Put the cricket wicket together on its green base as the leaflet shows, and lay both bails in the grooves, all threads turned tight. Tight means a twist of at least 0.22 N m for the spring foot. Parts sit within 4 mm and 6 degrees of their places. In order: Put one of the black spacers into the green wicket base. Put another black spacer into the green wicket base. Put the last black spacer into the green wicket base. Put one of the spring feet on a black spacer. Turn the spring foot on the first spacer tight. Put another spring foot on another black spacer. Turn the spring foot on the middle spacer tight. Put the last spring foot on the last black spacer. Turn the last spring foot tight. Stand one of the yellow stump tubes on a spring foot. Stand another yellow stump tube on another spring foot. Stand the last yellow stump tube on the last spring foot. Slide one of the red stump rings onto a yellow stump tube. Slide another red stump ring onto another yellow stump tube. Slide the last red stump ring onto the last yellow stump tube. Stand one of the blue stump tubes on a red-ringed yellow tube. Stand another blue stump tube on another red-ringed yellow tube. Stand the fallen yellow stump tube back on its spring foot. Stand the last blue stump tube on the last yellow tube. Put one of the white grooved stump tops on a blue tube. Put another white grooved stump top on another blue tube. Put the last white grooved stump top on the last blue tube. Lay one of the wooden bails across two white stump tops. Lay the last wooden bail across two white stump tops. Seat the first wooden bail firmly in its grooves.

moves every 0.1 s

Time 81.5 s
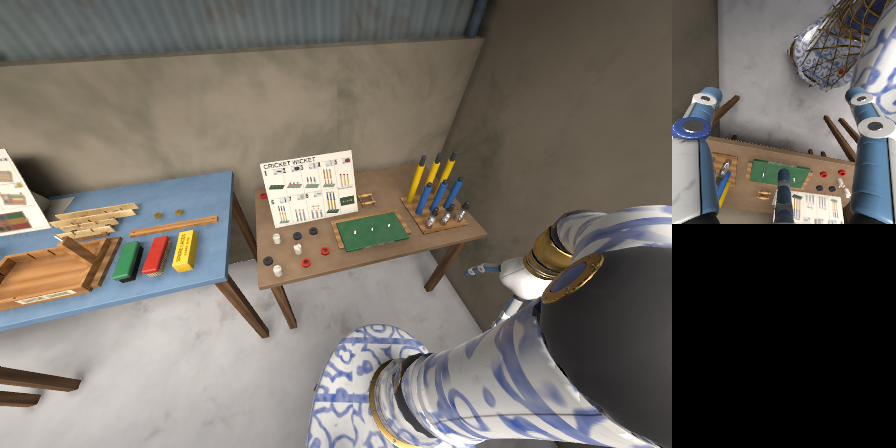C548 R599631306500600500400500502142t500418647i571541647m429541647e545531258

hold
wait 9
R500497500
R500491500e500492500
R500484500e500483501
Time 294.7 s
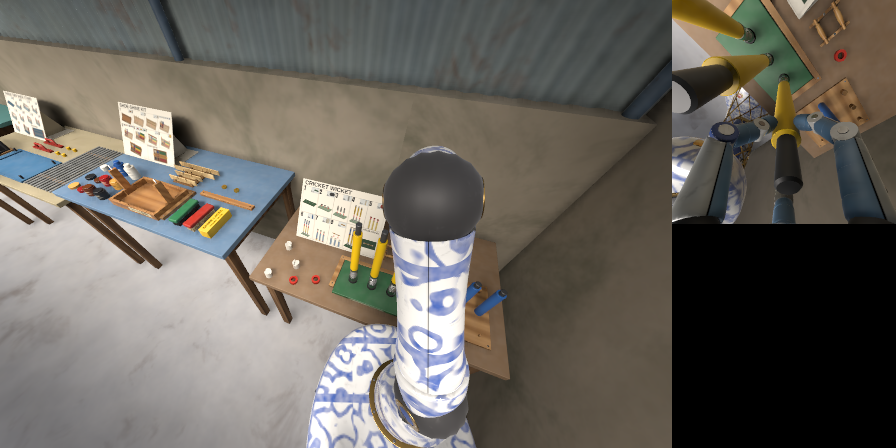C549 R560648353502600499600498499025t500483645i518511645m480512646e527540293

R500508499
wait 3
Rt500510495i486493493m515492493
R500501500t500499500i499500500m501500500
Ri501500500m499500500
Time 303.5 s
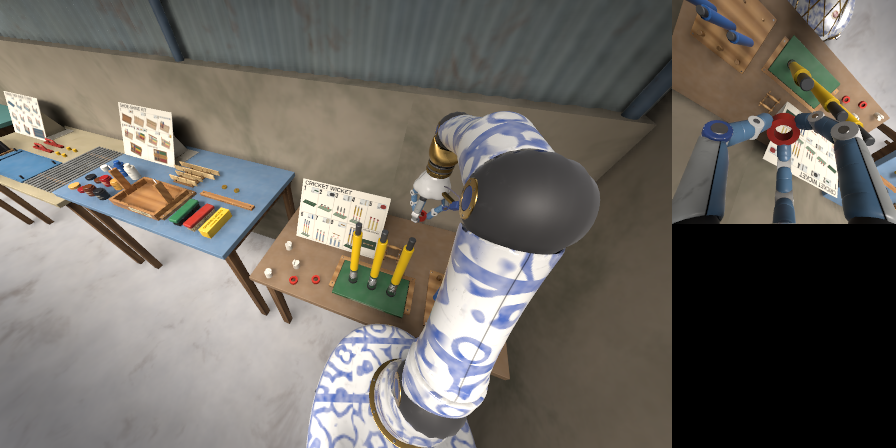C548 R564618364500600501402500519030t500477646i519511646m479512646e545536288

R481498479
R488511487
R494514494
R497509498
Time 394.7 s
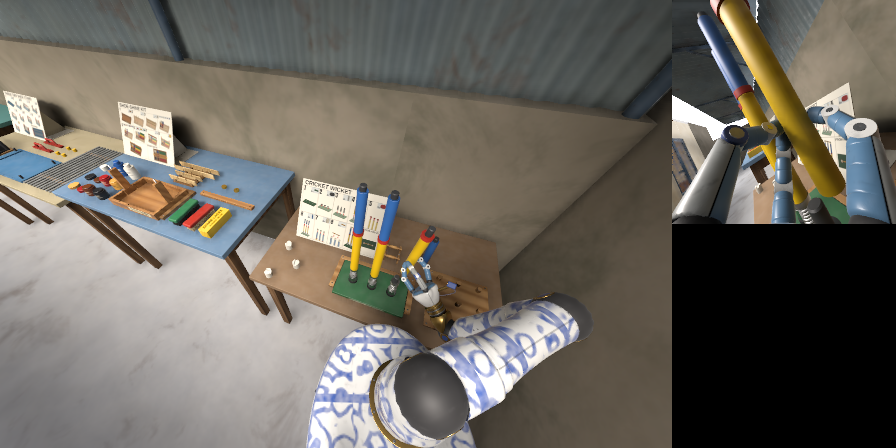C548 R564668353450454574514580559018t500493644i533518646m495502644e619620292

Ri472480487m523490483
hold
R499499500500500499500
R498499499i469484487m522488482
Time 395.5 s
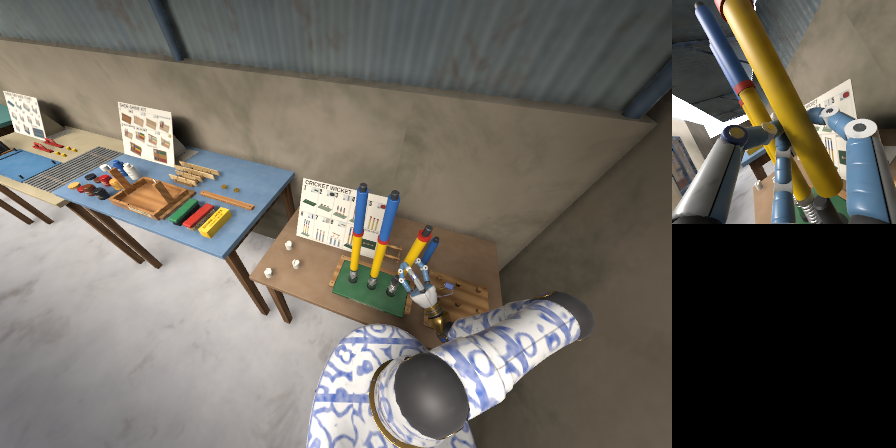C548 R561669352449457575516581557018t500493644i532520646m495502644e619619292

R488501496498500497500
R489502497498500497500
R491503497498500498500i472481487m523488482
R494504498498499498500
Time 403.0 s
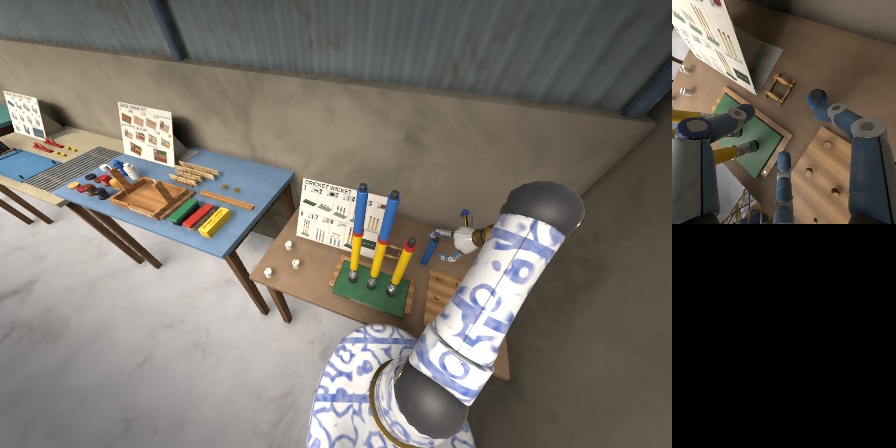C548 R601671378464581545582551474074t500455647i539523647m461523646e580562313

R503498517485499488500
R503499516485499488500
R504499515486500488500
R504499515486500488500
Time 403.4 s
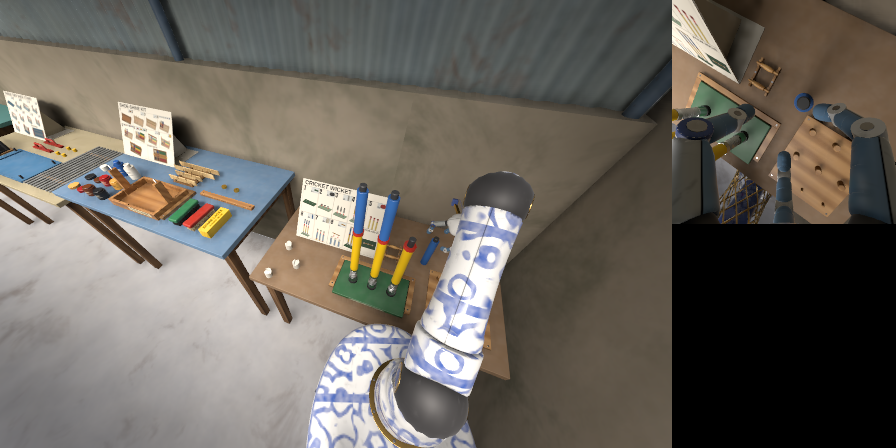C549 R603671385478594527589530466074t500455647i539523647m461523646e569565321

R503499515486500489500
R503502514486500489500
R503504514487500489500
R502507512490499491500
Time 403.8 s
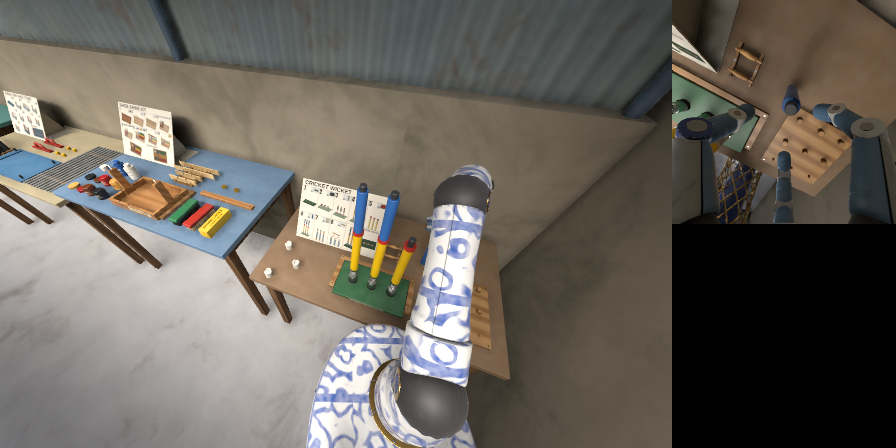C548 R605671390493599508592509462074t500455647i539523647m461523646e561574330

R501511508492499493500
R501511504
R501509502
R501505500500500499500
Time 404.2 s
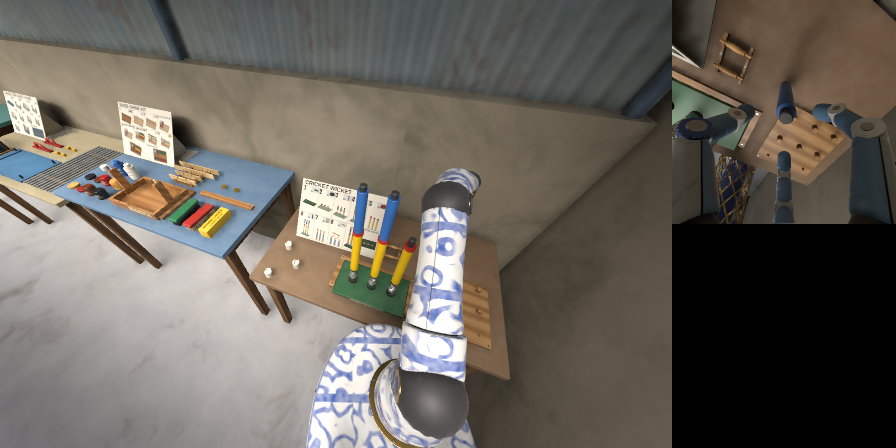C549 R606676393499600500593501463074t500455647i539523647m461523646e560580334

hold
hold
hold
R501511500t500504500i497498500m503498500
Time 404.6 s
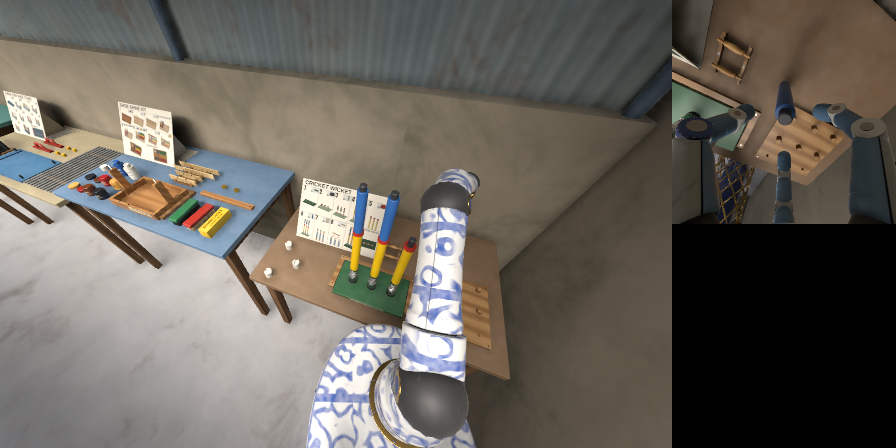C548 R606676393500600500593500463074t500455647i539523647m461523646e559580334

R501523500t500505500i496498500m504497500
R501529499t500505500i496498500
R501527500t500505500i496498500m504498500
R500521500t500505500i496497500m504498500
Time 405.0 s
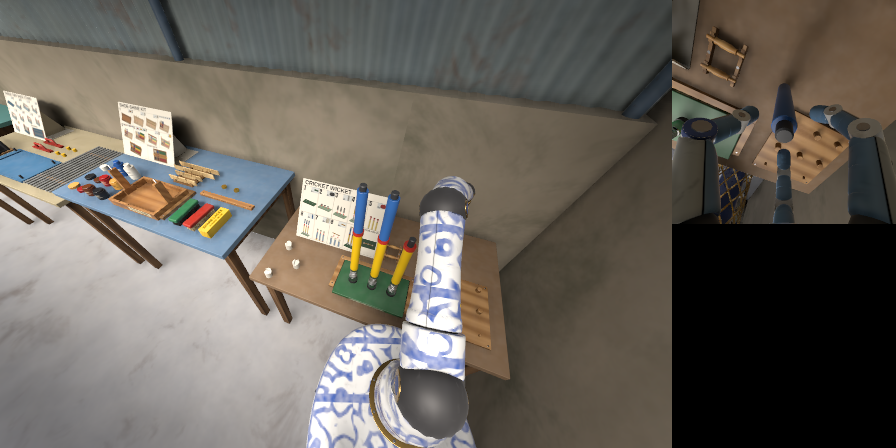C548 R607687392500600500593500463065t500460647i535520647m465520646e561586336

R500516500t500505500i496497500m504498500
R500508500t500505500i496497500m504498500
R500503500500501500500t500505500i495498500m504498500
Rt500505500i495498500m504498500
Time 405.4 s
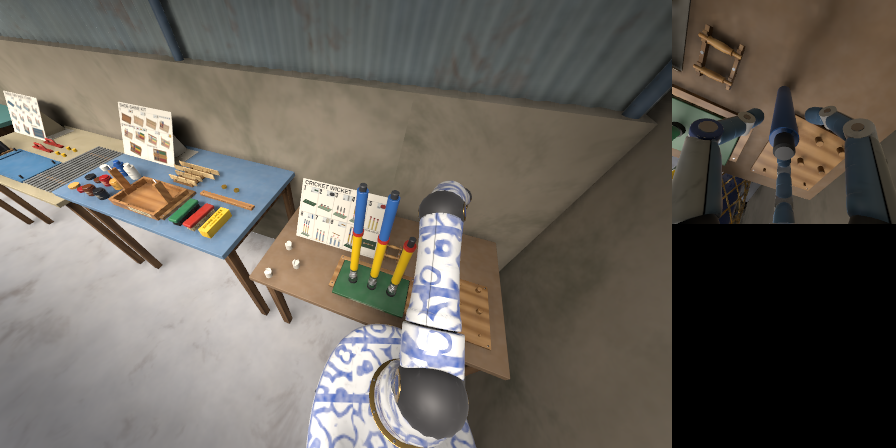C548 R607691392500600500593500462053t500467647i531517647m470518646e561589337

R500500500500500500500t500505500i495498500m504498500
Rt500505500i496497500m504498500
Rt500505500i496497500m503498500
Rt500505500i496497500m503498500
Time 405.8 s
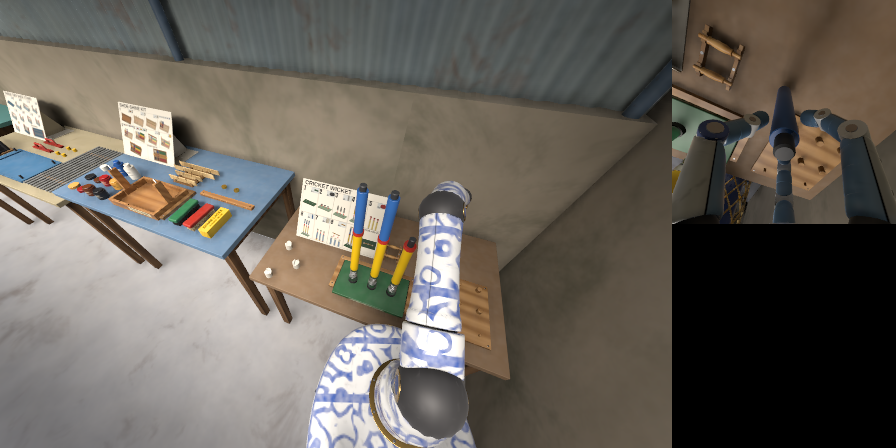C548 R607691392500600500593500462042t500473647i525514647m474515646e561589337

Rt500505500i495498500m503498500
Rt500505500i495498500m503498500
Rt500505500i495498500m503498500
Rt500505500i496497500m503498500
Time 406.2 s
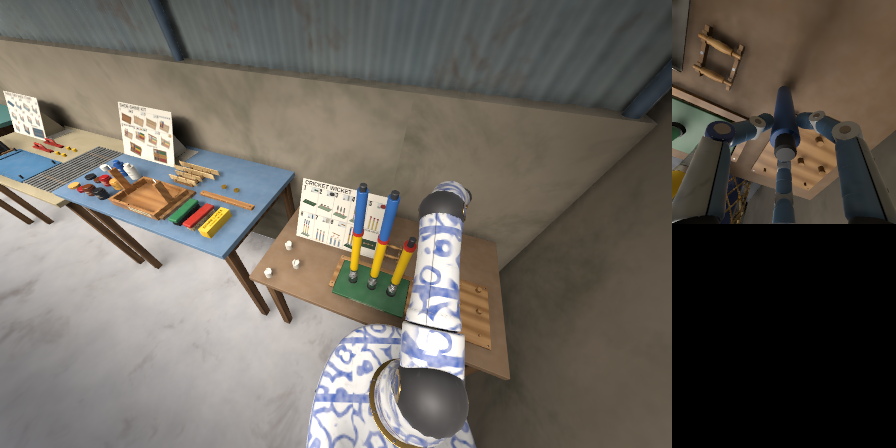C548 R607691392500600500593500462031t500479647i520512647m477513646e561589337

Rt500505500i496497500m503498500
Rt500501499i499499499m500500501
Rt500508496i489493494m510494496
Rt500516491i479487487m521488488
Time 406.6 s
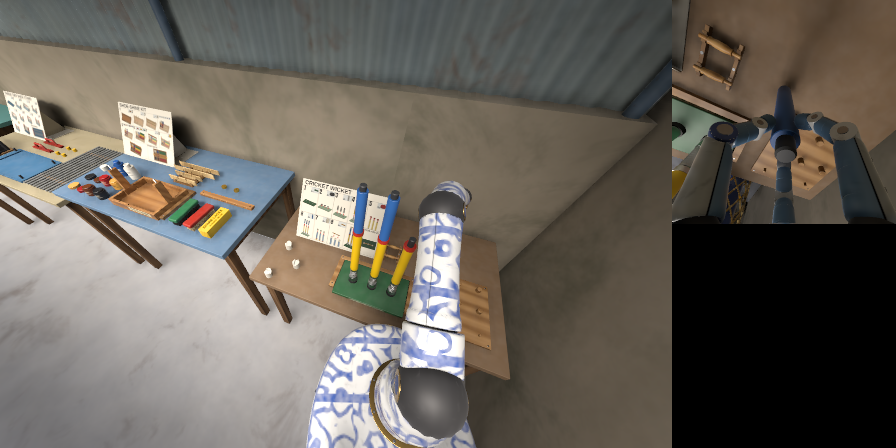C548 R607691392500600500593500462027t500481646i518511646m479512646e561589337

Rt500522488i472484482m528484483
R500498500t500519490i476486485m523487486
R500490500t500514494i481489490m518490491
R500479499
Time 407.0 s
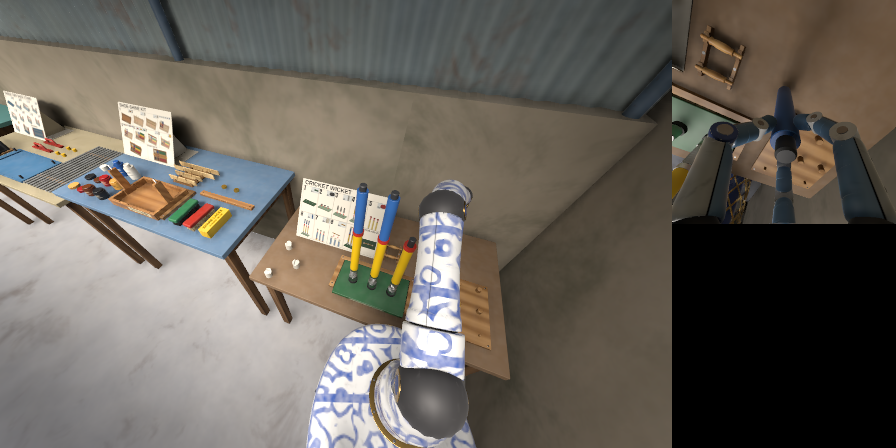C549 R607689392500600500593500462026t500482646i518510646m480512646e561588337

R500466499500499500500t500514493
R500455498500498500500t500515493e493477493
R499449497500496500500t500516492i479489488m519489489
R498447495500495500500t500518491i476487486m522487487
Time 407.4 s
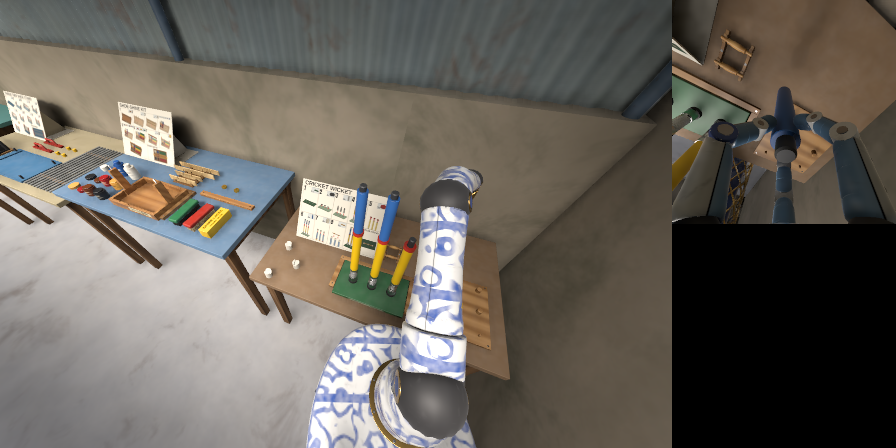C549 R606670392500600501594500466026t500482646i518510646m480512646e558578333

R497445493499495500500t500520490i474486484m524486486
R495445492499495501500t500521489i473485483m526485484
R493446491499495501500
R492447489499494500500
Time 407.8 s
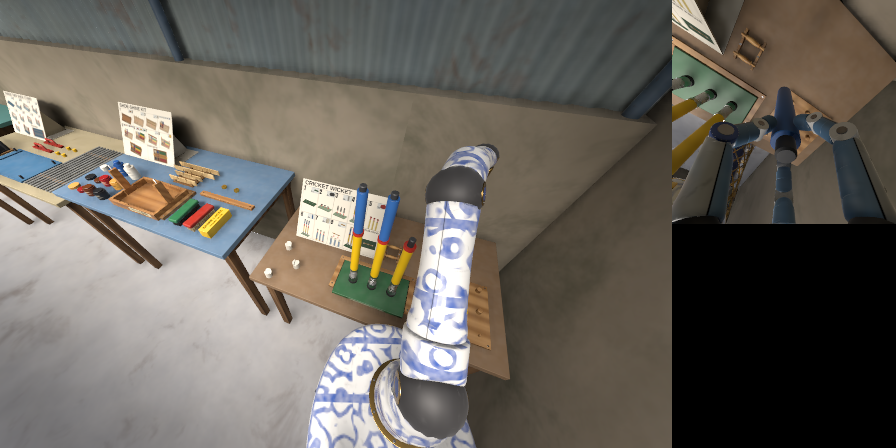C548 R604647388500600500596500473025t500482646i518511646m480511646e556566327

R490447487499494500500
R487448485500494500500
R485450484500494500500
R483450482499494500500
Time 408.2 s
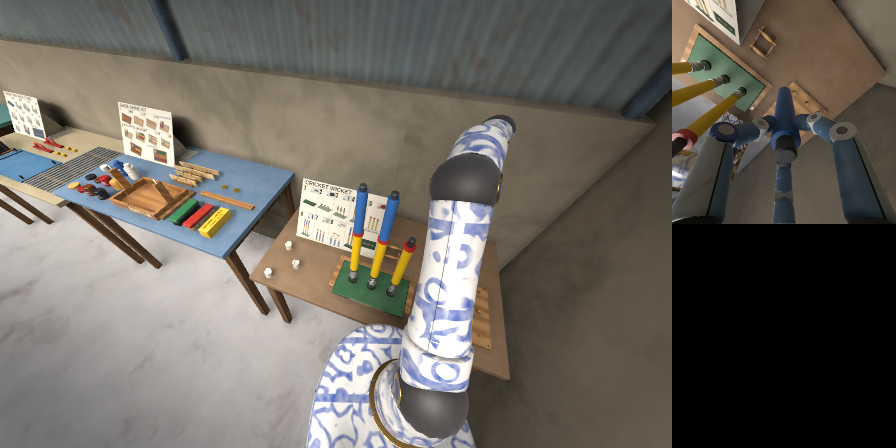C548 R599626382500600501598500482025t500482646i518511646m480511646e551555317

R481452480499494501500
R480454478499494501500
R478456477499494500500
R475457476499494500500
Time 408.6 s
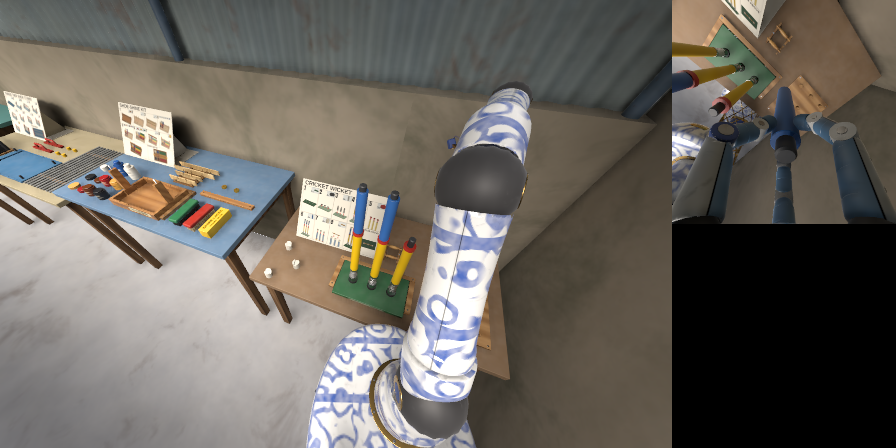C548 R590606373500600501600500491025t500482646i518511646m480511646e546545305

R472460473499494500500
R470463471499495501500
R468467469499495501500
R468471469499495500500
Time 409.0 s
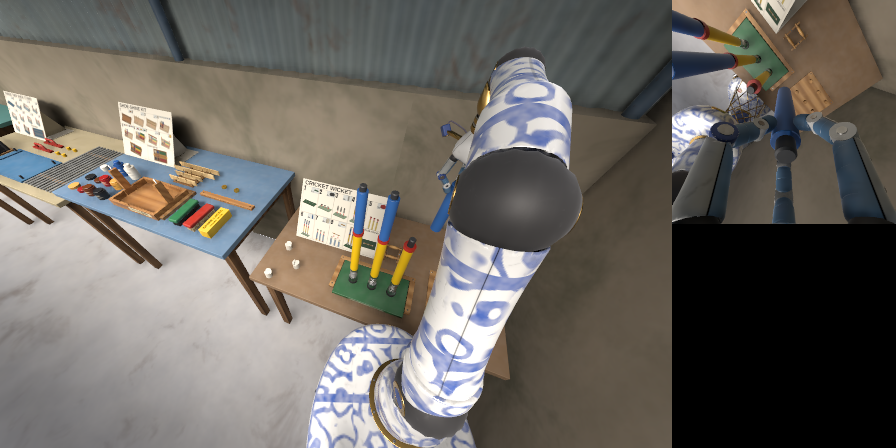C548 R577591361500600501600500499025t500482646i518511646m480511646e542536289

R467476469499495500500
R468483470499496501500
R474493476499497501500
R481502484499497500500
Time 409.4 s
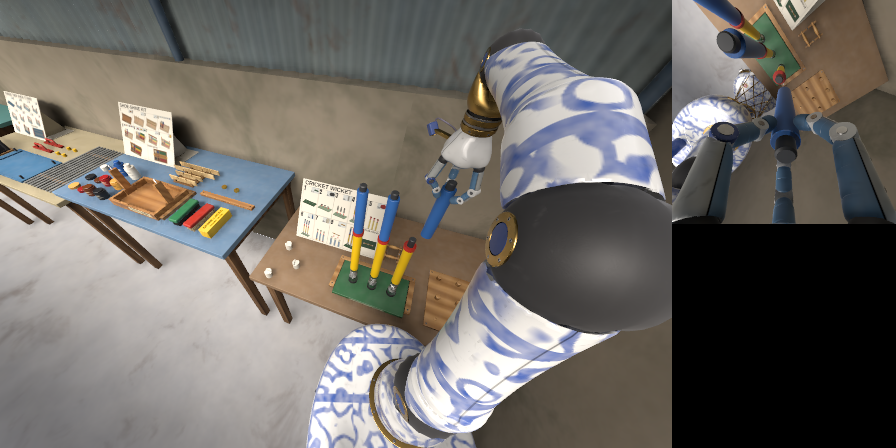C548 R565586350500600501600500504025t500482646i518511646m480511646e543532272

R490504493
Rt500518491i476487486m524487487
Rt500516492i479488488m521489488
R500500500t500514493i481489489m519490490
R499501501i481490490
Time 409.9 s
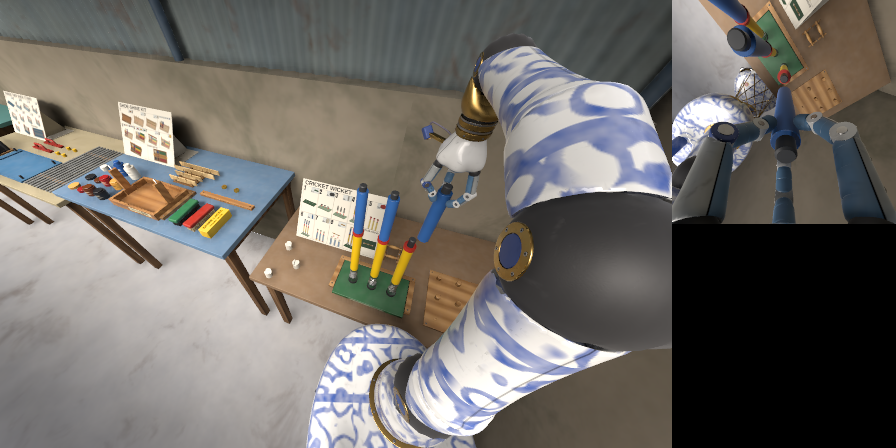C548 R563587348500600500600500505025t500482646i518511646m480512646e543532269

R494504508
R490509515t500513494m518490491
R491515514
R495517508
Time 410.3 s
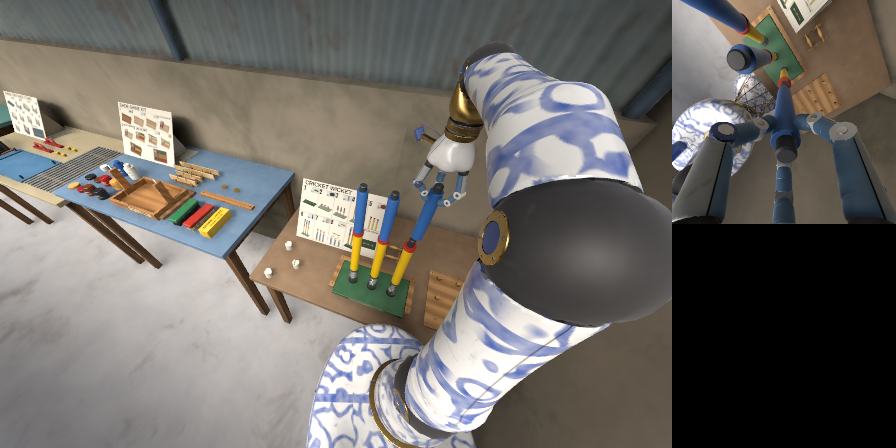C549 R561591353500600500600500505026t500482646i518511646m480512646e542532273

R498515503t500514493m519490490
R499514501t500516492i478488488m521489488
R499516500t500518491i476487486m524487486
R500518500t500519490i475486484m525487485
